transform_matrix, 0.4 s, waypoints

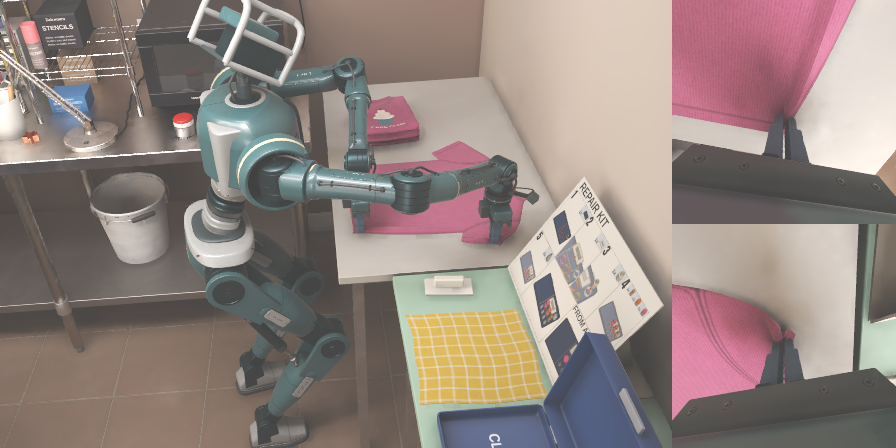R 584 -304 815, -1 -1 -100, -22 -98 1, 4. L 270 -139 814, 0 1 -100, -23 -97 -1, 5. Base. Camera -167 -1572 1973, 20 77 -61, 96 -29 -5
right matrix: 0.975 -0.221 -0.006 0.584 -0.222 -0.975 -0.011 -0.304 -0.003 0.012 -1.000 0.815; gripper: 0.004
left matrix: 0.974 -0.227 -0.001 0.270 -0.227 -0.974 0.006 -0.139 -0.002 -0.006 -1.000 0.814; gripper: 0.005
base: 0.000 0.000 0.000

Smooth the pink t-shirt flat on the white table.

right matrix: 0.975 -0.221 -0.016 0.584 -0.221 -0.975 -0.008 -0.302 -0.014 0.011 -1.000 0.811; gripper: 0.006
left matrix: 0.972 -0.233 -0.012 0.271 -0.233 -0.972 -0.002 -0.135 -0.011 0.004 -1.000 0.810; gripper: 0.006
